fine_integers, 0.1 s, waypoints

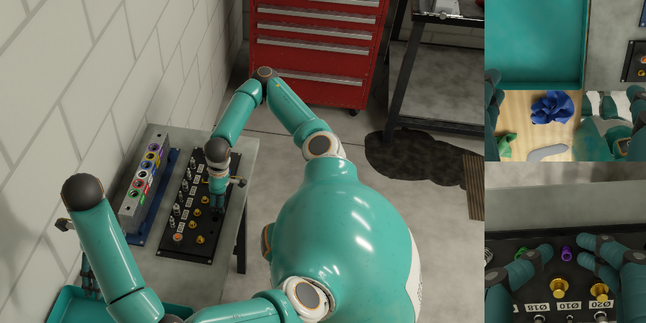R 355 -180 18, 0 2 -100, -5 100 2, 24, tips 0 -21 146, 12 20 146, -12 20 146. L 469 257 335, 0 0 -100, 0 -100 0, 126, tips 0 75 145, 12 -74 147, -12 -74 147. Base. Camera 42 757 1305, 17 -65 -74, -97 -24 -1
35492,-18014,1808,836,-31369,-306,2403,0,-2125,14581,1151,1966,14643,-1152,2010,14639,46881,25684,33475,31400,3,18,12610,0,7514,14544,1151,-7408,14653,-1152,-7408,14653,0,0,0

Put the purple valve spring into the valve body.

35500,-18017,1834,843,-31322,-223,1740,0,-1425,14481,1152,2015,14647,-1151,1410,14539,46883,25690,33472,31415,10,15,12610,0,7514,14544,1152,-7409,14653,-1151,-7409,14653,-89,-10,1
